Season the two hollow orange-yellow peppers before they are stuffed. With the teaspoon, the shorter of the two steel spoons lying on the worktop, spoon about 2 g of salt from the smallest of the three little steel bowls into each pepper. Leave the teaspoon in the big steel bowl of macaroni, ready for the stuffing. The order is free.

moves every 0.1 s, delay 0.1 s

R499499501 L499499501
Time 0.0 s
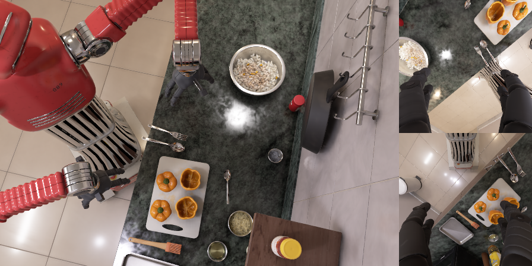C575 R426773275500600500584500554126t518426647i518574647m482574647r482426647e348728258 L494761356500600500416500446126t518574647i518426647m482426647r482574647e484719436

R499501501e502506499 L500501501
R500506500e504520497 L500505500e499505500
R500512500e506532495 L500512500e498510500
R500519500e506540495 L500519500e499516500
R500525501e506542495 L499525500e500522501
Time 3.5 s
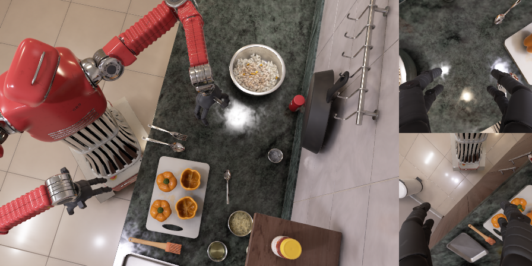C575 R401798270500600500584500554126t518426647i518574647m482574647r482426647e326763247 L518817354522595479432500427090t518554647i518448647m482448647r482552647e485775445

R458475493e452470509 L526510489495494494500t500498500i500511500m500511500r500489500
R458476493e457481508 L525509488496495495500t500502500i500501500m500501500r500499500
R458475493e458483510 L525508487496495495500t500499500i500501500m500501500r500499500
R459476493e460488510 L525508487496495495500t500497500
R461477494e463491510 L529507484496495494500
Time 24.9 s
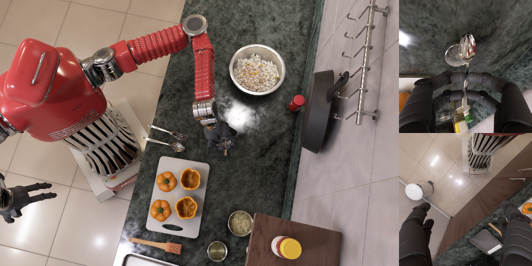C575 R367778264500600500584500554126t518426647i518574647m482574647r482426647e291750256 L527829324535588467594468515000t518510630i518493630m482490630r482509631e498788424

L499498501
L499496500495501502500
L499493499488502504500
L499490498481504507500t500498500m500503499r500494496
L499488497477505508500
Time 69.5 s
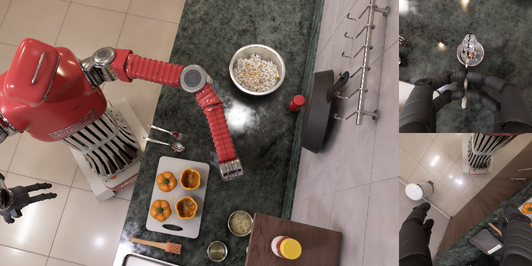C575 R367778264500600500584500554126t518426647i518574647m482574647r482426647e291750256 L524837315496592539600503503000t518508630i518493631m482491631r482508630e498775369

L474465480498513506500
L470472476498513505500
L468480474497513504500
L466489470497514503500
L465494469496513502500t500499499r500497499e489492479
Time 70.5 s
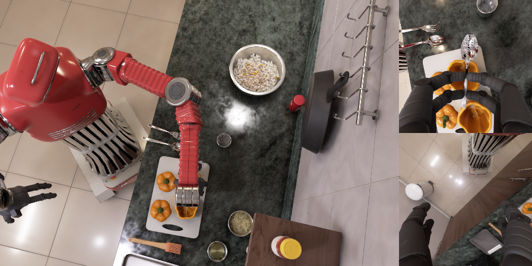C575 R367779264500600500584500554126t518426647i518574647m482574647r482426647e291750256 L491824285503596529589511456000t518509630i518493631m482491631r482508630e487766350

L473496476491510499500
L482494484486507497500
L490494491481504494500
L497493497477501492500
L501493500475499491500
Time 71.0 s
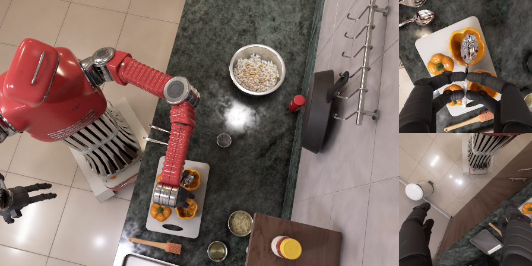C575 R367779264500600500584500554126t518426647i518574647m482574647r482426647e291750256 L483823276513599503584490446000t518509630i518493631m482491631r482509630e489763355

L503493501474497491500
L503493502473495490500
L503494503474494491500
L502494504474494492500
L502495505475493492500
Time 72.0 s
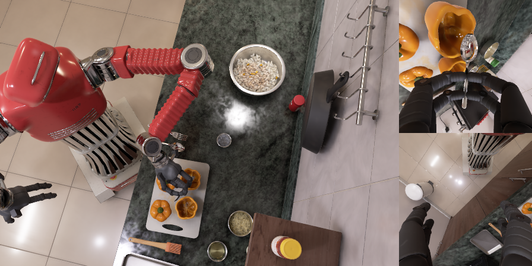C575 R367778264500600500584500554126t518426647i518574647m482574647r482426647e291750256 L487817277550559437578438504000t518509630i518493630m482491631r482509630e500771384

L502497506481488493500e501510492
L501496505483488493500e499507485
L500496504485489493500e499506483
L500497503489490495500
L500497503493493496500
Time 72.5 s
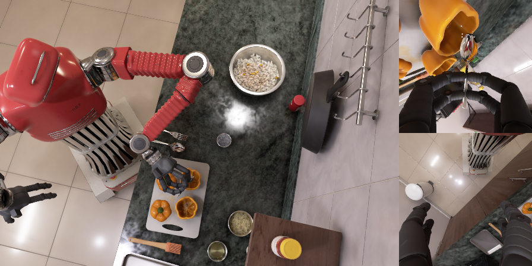C575 R367779264500600500584500554126t518426647i518574647m482574647r482426647e291750256 L488816280568534435567436536000t518509630i518493630m482491631r482509630e500775378

L500497502496496498500
L500498502498498499500
hold
hold
hold
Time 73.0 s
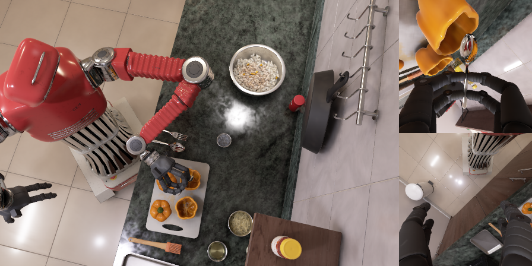C575 R367778264500600500584500554126t518426647i518574647m482574647r482426647e291750256 L489815280571530437564436541000t518509630i518493630m482491631r482509630e500776376

L502496503502500501500
L506493508504501503500
L513489515507501507500
L520489523511502512500
L526492530514502516500e503498554
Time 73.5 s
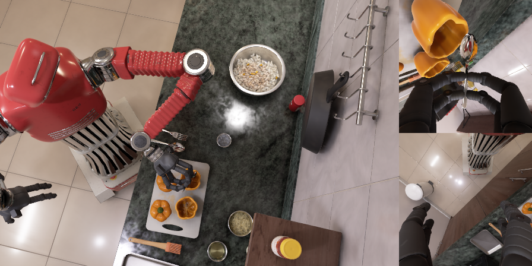C575 R367779264500600500584500554126t518426647i518574647m482574647r482426647e291750256 L494813286567543439571438534000t518509630i518493630m482491631r482509630e501774387

L531497535516502520500e500500556
L534502538516502523500
L535506538514501524500
L535510539512501525500
L535512539511500526500
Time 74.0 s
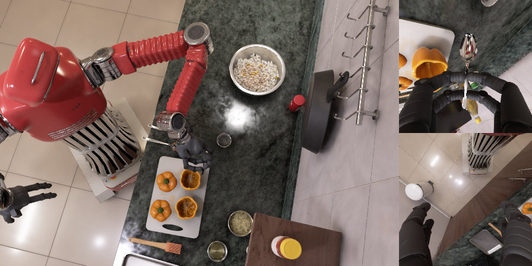C575 R367779264500600500584500554126t518426647i518574647m482574647r482426647e291750256 L510816305540579453592465519000t518509630i518493630m482491630r482509630e501779413

L533516538509500526500
L533520537507499526500
L530521535505499524500
L527521532503499521500
L519515523502499515500
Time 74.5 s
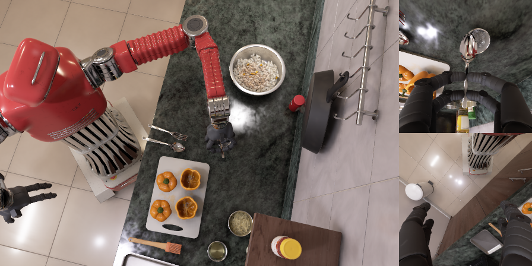C575 R367778264500600500584500554126t518426647i518574647m482574647r482426647e291750256 L525826323502593462598505518000t518509630i518493630m482491630r482509630e499786422

L512510515501499510500
L505504507501499505500
hold
hold
hold
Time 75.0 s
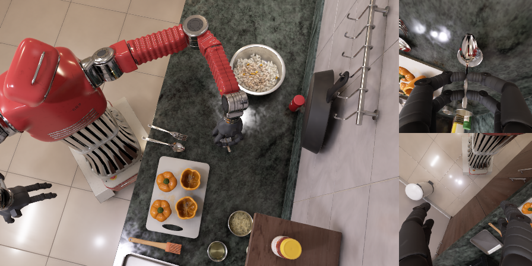C575 R367778264500600500584500554126t518426647i518574647m482574647r482426647e291750256 L528829327494593463597514519000t518509630i518493630m482491630r482509630e499788423

L500496500495500498500
L500493500488500496500
L500489501481500495500
L500487500476500494500
L500488501474500494500
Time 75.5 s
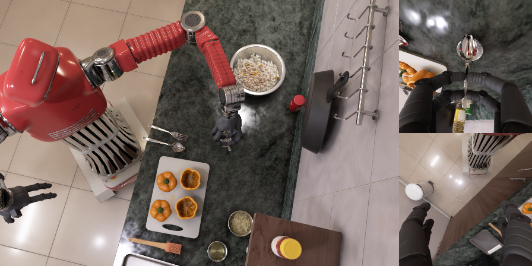C575 R367778264500600500584500554126t518426647i518574647m482574647r482426647e291750256 L528826326500582442598512516000t518509630i518493630m482491630r482509630e495793433

L500490502474500494500e479522535
L500491503473500493500e478525533
L499493503473500494500e478524530
L499497504475500495500e479523525
L499502506480499496500
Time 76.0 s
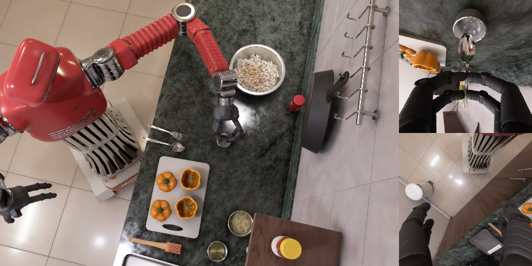C575 R366778264500600500584500554126t518426647i518574647m482574647r482426647e291750256 L529822326507548412599507512000t518509630i518494630m482492630r482509631e484804449

L499507507485499497500
L499512507490500498500
L499512506493500499500
L499510504496500499500
L499509502
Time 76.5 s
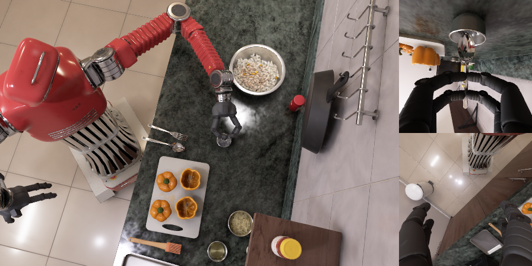C575 R367779264500600500584500554126t518426647i518574647m482574647r482426647e291750256 L528827329510531405599506512000t518509630i518494630m482493629r482509631e479811454

L499507501t500498500i500502500m500504498r500495498
L500506501
L500503501
L500501501
hold
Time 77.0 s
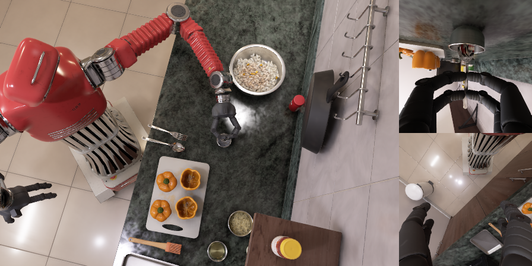C575 R366778264500600500584500554126t518426647i518574647m482574647r482426647e291750256 L528829329510531405599505512000t518509631i518494630m482492630r482509631e478812454

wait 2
L500499501499501501500
L499498501
L499498503500502501500
L498498504501502500500
L499498503504502500500
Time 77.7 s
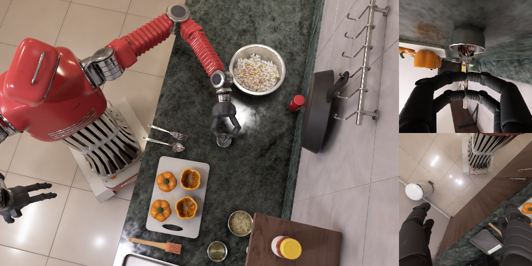C575 R367779264500600500584500554126t518426647i518574647m482574647r482426647e291750256 L528829330507531405599507509000t518509631i518494630m482492630r482509631e478813454

L499499499507502501500t500498498m500503498r500495496
L500500496510501502500
L500501496511501502500
L500501496511501502500
L500501496511501501500
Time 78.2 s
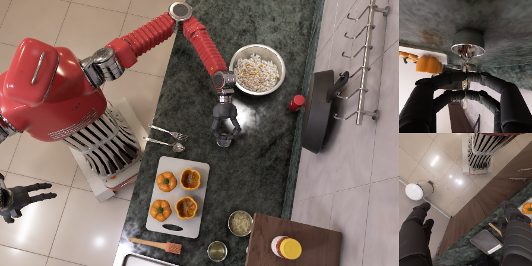C575 R366778264500600500584500554126t518426647i518574647m482574647r482426647e291750256 L528830329504546411599508508000t518509631i518494630m482492629r482509631e482806451

L500501496511500501500
L500502495511500502500
L501502494511500502500
L501502493511500501500
L501502493511500501500
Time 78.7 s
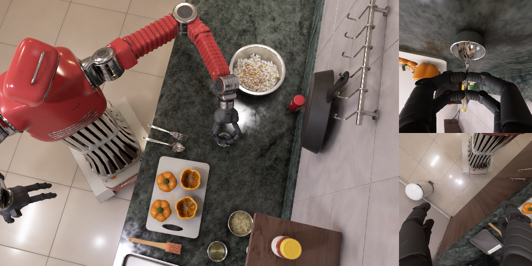C575 R367778264500600500584500554126t518426647i518574647m482574647r482426647e291750256 L528832326502562422599509510000t518509630i518494630m482492629r482509630e488800444

L500503494511500502500
L500503494511500502500i500501499m500503499
L501503494511500501500
L501503494511500501500
L501503494511500501500
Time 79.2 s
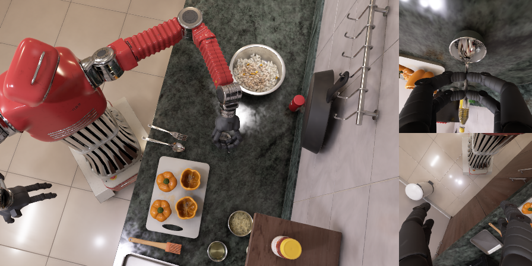C575 R367778264500600500584500554126t518426647i518574647m482574647r482426647e291750256 L529835323500576435599510511000t518509630i518494630m482492630r482509630e494795435

L500503494511500502500
L500504495511500502500
L500504495511500501500
L500504495511500501500
L500504495511500502500
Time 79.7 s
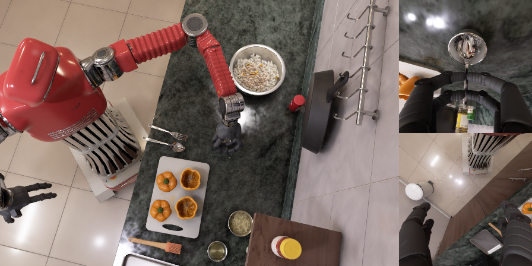C575 R367778264500600500584500554126t518426647i518574647m482574647r482426647e291750256 L529838320497588452599510513000t518509630i518494630m482492630r482509630e498790424

L500504495512500502500e506486475
L501504495514500502500
L501504495515500501500t500498498m500502500r500494496
L500506495516500502500
L500505495516500502500
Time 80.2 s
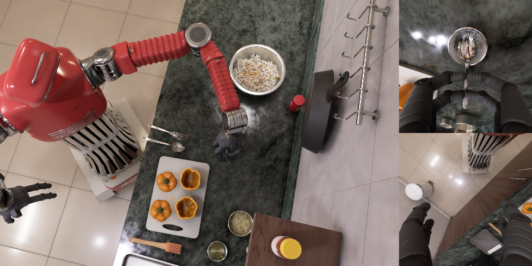C575 R367778264500600500584500554126t518426647i518574647m482574647r482426647e291750256 L529842318494596474598511516000t518509630i518493630m482492630r482509630e502783409

L500504495518500503500
L500504496519499503500
L501504497520499503500
L501503499520499502500
L501501501521499503500
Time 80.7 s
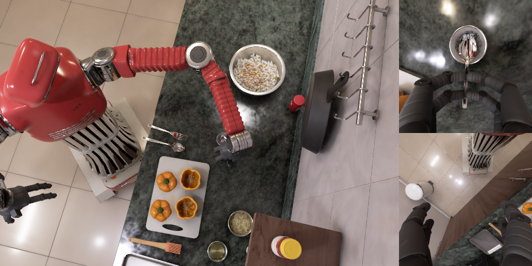C575 R367779264500600500584500554126t518426647i518574647m482574647r482426647e291750256 L530844317488599508597510521000t518508630i518493630m482492630r482509630e502778387

L500500503522498503500
L499499504521498503500
L499498505517498502500
L500497504509499501500
hold
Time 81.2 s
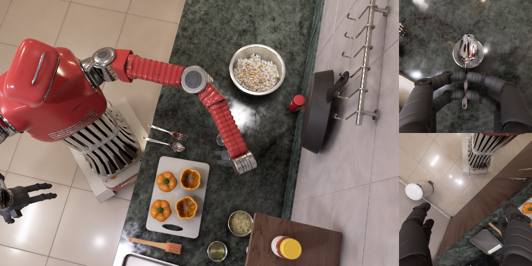C575 R367779264500600500584500554126t518426647i518574647m482574647r482426647e291750256 L530844320483591537596508526000t518508630i518493630m482491630r482508630e499779369

hold
L499499501500500500500
hold
hold
L500498500
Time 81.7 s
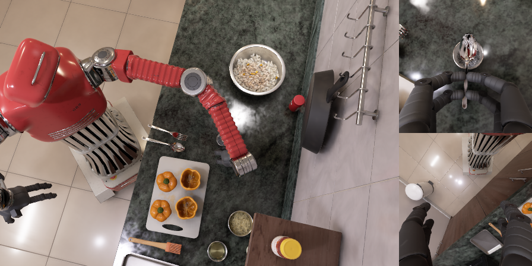C575 R367779264500600500584500554126t518426647i518574647m482574647r482426647e291750256 L530844320482591537596508526000t518508630i518493630m482491630r482508630e499779369

hold
hold
hold
L496494498500502500500
L493489494499504500500
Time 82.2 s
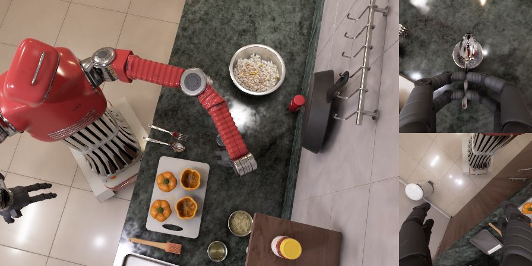C575 R367779264500600500584500554126t518426647i518574647m482574647r482426647e291750256 L529844319483591537596508525000t518508630i518493630m482491630r482508630e499779368

L487481487499509500500
L481475481499513500500i500502500m500504499
L476469476499516500500
L474466473498517500500e489480484
L473471470498517501500e486481480
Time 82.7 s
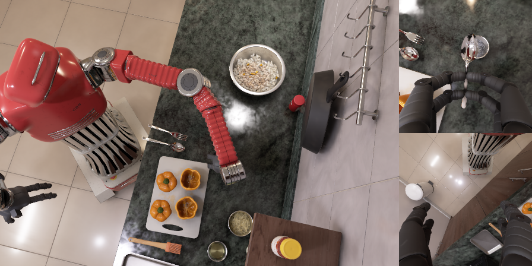C575 R367779264500600500584500554126t518426647i518574647m482574647r482426647e291750256 L520831309491592538600508503000t518508629i518493631m482491631r482508629e495772363

L472477468498516501500e486487477
L471485465498515501500
L471492463497514501500
L471496462497514501500m500504497r500496498
L470497462497513501500
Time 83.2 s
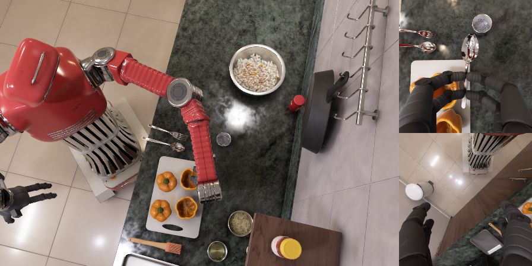C575 R367779264500600500584500554126t518426647i518574647m482574647r482426647e291750256 L506825290500594535597509476000t518508629i518493631m482491631r482508629e488768350

L470498462497513501500
L470498462497513501500
L472498463497513501500
L471497463497513501500
L472497464497513501500
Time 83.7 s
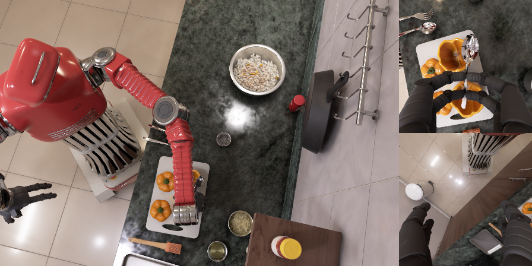C575 R367779264500600500584500554126t518426647i518574647m482574647r482426647e291750256 L492824271505595530588510454000t518508629i518493631m482491631r482508629e476770334

L472497464497513501500
L473498466497513502500t500499500i500503498m500505497
L475498469495512501500
L481496475492508499500
L489495481488504497500
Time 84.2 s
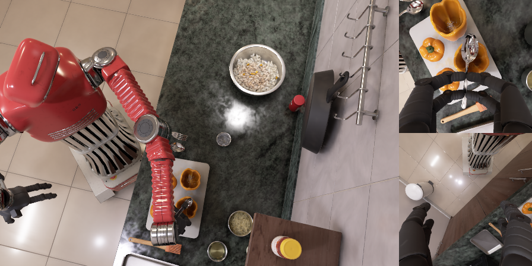C575 R366779264500600500584500554126t518426647i518574647m482574647r482426647e291750256 L479824253509597522577507436000t518508630i518493631m482491631r482508630e462772322

L496495489484499496500
L501494495481496495500e530479530
L504494499480494494500
L504494499480493494500
L504495499481493494500r500496499
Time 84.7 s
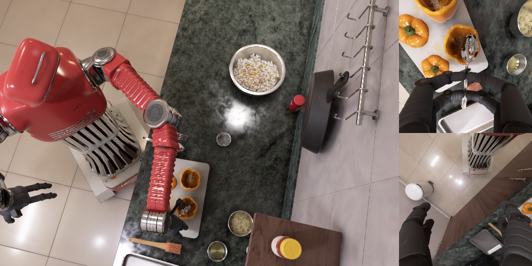C575 R367778264500600500584500554126t518426647i518574647m482574647r482426647e291750256 L480822249519598492580479443000t518508630i518493631m482491631r482508630e475764336

L505495499481492494500
L504495500482492494500
L504495501482491494500m500505496
L503495501484492494500r500497498
L503496501486493495500
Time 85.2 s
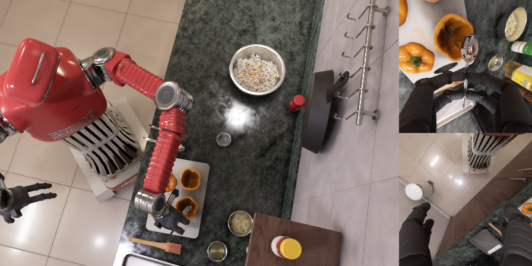C575 R367778264500600500584500554126t518426647i518574647m482574647r482426647e291750256 L482820248533588466583456466000t518508630i518493631m482491631r482508630e482759347

L502497501490494496500
L502497501492495497500r500497499
L501497501495497498500
L500498502497498498500
hold
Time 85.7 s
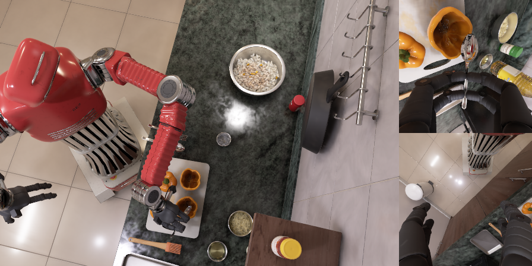C575 R367779264500600500584500554126t518426647i518574647m482574647r482426647e291750256 L484819248540581458582448478000t518508630i518493631m482491630r482508630e483758350

hold
hold
hold
hold
hold
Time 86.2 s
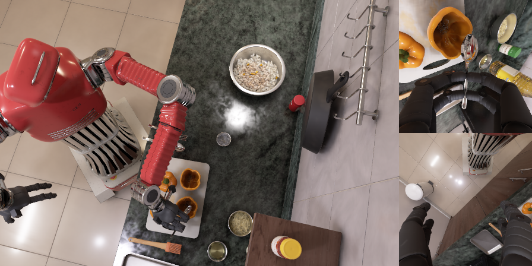C575 R367779264500600500584500554126t518426647i518574647m482574647r482426647e291750256 L484819248541581457582447478000t518508630i518493631m482491630r482508630e483758350

L500498501498499500500
L501498501497498499500
L501498502496497498500
L501498502494496497500
L501497502493495497500
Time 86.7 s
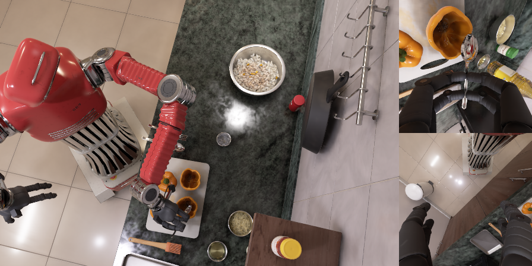C575 R367779264500600500584500554126t518426647i518574647m482574647r482426647e291750256 L484819248544577455582444485000t518508630i518493631m482491630r482508630e483757351

L501497502493496497500
L501497502494496497500
L501498502494496497500e499498500
L500498501495496498500i500504497m500506496r500497500
L500498501496497499500
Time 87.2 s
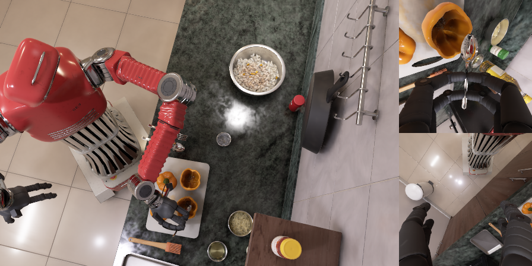C575 R367778264500600500584500554126t518426647i518574647m482574647r482426647e291750256 L485818248551570450579439497000t518508630i518493631m482491630r482508630e483756352

hold
hold
hold
hold
hold
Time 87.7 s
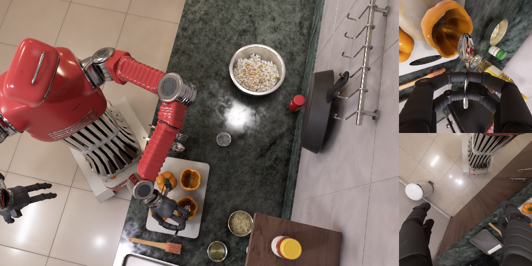C575 R367779264500600500584500554126t518426647i518574647m482574647r482426647e291750256 L485818248552569450579439499000t518509631i518494630m482493629r482509631e484757352

Li500502499m500504498r500496498
hold
hold
hold
hold
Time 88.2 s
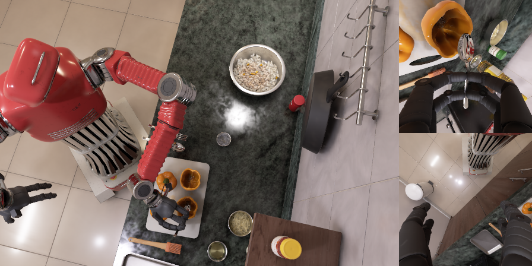C575 R367779264500600500584500554126t518426647i518574647m482574647r482426647e291750256 L485818248552569450579439499000t518509631i518494630m482492630r482509631e484757352

hold
L500498501498498499500
L500498502495496497500m500503498r500495497
L501498503492494496500
L502497504490492495500
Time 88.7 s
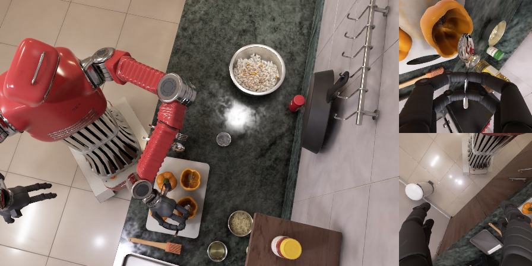C575 R367779264500600500584500554126t518426647i518574647m482574647r482426647e291750256 L486818249557564448577437507000t518509631i518494630m482492629r482509631e483757351

L502497504489491495500e496500494
L501497503490491495500
L501497502492492496500
L501498503494494497500e501508495
L501498503494495497500
